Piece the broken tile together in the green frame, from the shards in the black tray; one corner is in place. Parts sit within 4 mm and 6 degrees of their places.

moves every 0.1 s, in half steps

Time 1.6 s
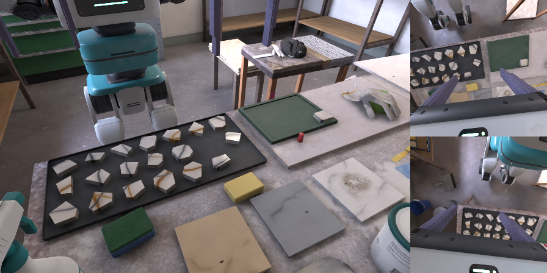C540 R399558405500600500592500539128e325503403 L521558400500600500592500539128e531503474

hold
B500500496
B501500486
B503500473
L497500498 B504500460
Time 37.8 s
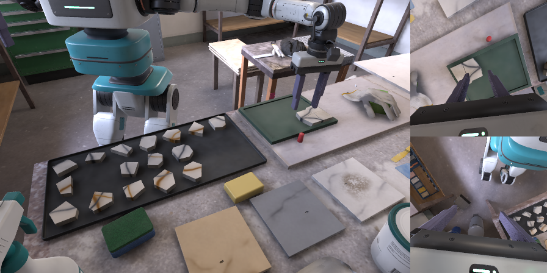C540 R350558420500600500598500480128e288503461 L574611416500600500401500489055e543551484

L397492442500542500500
L383498434502548501500
L379500432502550501500e510494452
L378502431499550502500
L379500429499550502500
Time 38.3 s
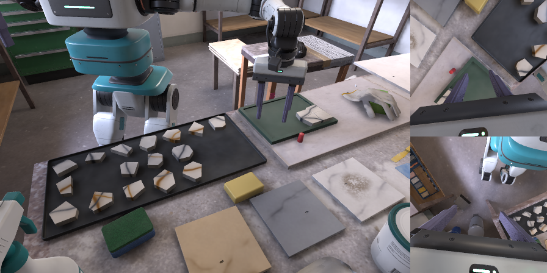C540 R350558420500600500598500480128e288503461 L543610399501600500406501533062e545548474

L378500431501548503500
L378500431501548503500
L378500431499550502500
L378500431499550502500
L380500431499550502500
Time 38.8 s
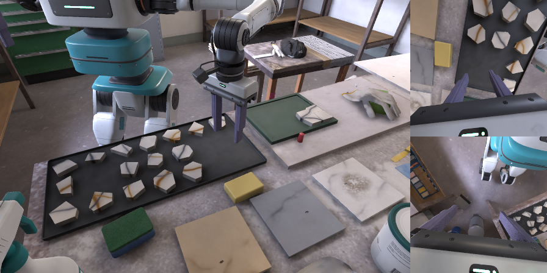C540 R350558420500600500598500480128e288503461 L509611380501600500431500572062e544540446

L380500431499550502500
L379498429499548502500e446470385
L378498431499548502500e432470385
L379498429499550502500e422474393
L378500431499550502500e414482402
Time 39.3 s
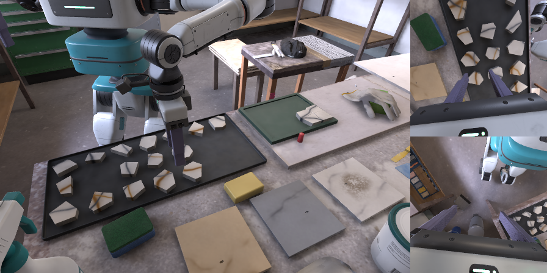C540 R350558420500600500598500480128e288503461 L476610361501600501472500596062e527532415

L378500431499550502500e405490411
L378500431499550502500e397498420
L380502431499550502500e389504429
L380506431499548502500e379508439
L382512432497548501500
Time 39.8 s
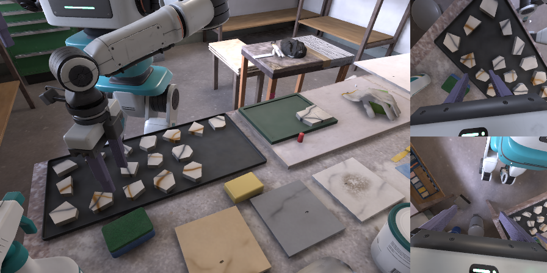C540 R350558420500600500598500480128e288504461 L446611345500600501514499599062e496532393

L390520437497544501500
L407524445497538501500
L429526455497530501500
L450522467497522501500
L473516480499512502500
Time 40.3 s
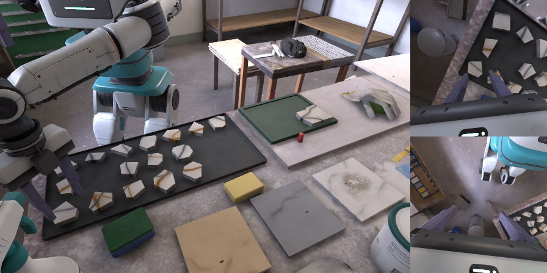C540 R349558420500600500598500480128e288504461 L419617330500600501550499587062e466539387

L488510490499506502500
hold
hold
hold
L501500498
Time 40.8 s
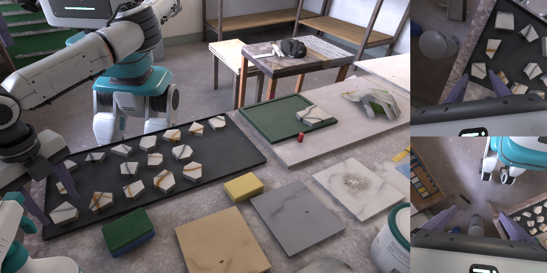C540 R350558420500600500598500480128e288504461 L417618329500600500552500585062e463540388

hold
hold
hold
L500512500
L500522500
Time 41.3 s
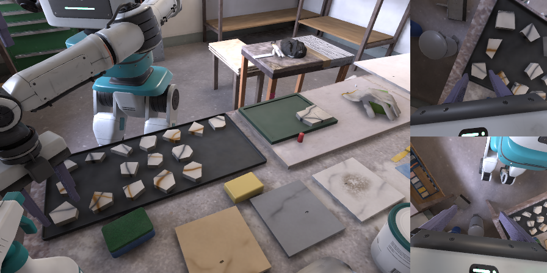C540 R350558420500600500598500480128e288504461 L417620329500600500552500585062e463541388

L499526502
L500524500
L500518500
L500510500
L500504500
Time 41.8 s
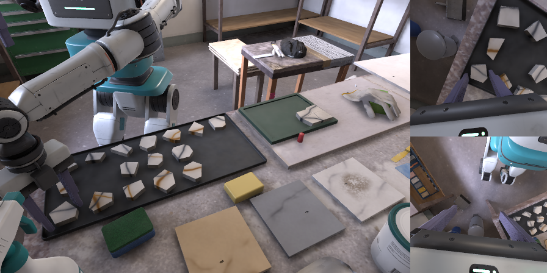C540 R350558420500600500598500480128e288504461 L417625329500600500552500586062e462544388

hold
L500500500500500500484
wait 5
L500500500500500500495
hold
hold
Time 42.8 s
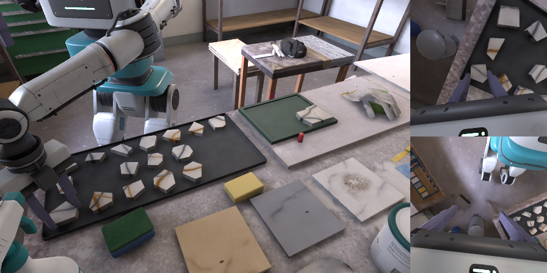C540 R350558420500600500598500480128e288504461 L417625329500600500552500586050e462544388

L501478498
L502458501
L508448506500496500500
L518450512500490500500
L548460529500478500500
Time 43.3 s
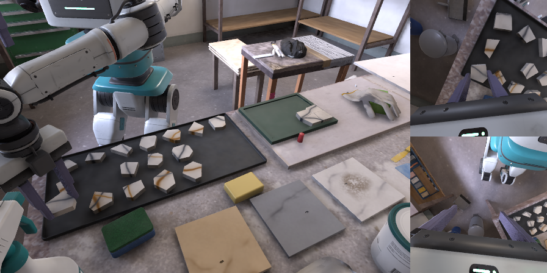C540 R349558420500600500598500480128e288504461 L419615330500600500549500587050e467538387

L575474550502464501500
L598486565502454501500
L609496574502448501500
L616502579503444499500
L617502577503444499500e621486563
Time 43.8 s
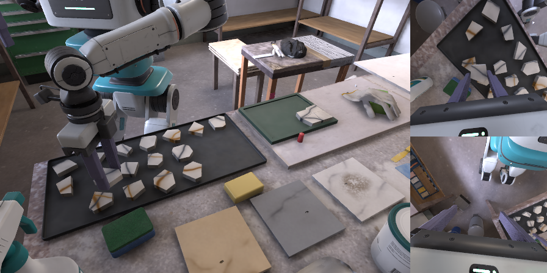C540 R350558420500600500598500480128e288504461 L445611347499600499508501600050e503532396

L617500577503444499500
L616500579503444499500
L617502580503444499500
L617502577503444499500
L617502577503444499500
